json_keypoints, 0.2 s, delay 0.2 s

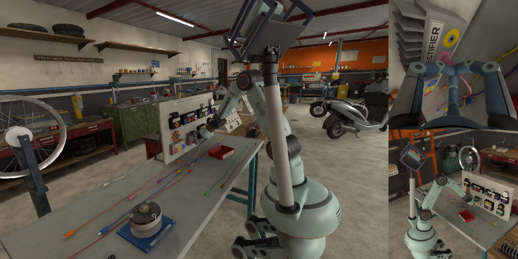R 557 -43 879, 66 26 -70, -73 1 -68, 1, tips 0 -5 129, 9 6 133, -9 5 133. Base. Camera -240 876 1333, 63 -72 -28, -76 -65 -5
{"arm": {"points": [477.1, -74.5, 963.2, 564.2, -43.5, 886.0, 548.8, -43.4, 871.5], "thumb": [0.0, -5.1, 129.4], "index": [9.0, 5.7, 132.7], "middle": [-8.6, 5.3, 133.2]}, "base": [0.0, 0.0, 0.000]}

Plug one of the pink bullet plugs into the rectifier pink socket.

{"arm": {"points": [493.2, -71.7, 962.8, 580.1, -40.6, 885.4, 565.6, -40.5, 871.7], "thumb": [0.0, -1.3, 126.9], "index": [-2.9, -1.6, 123.9], "middle": [3.7, -2.9, 123.3]}, "base": [0.2, 0.0, 0.000]}
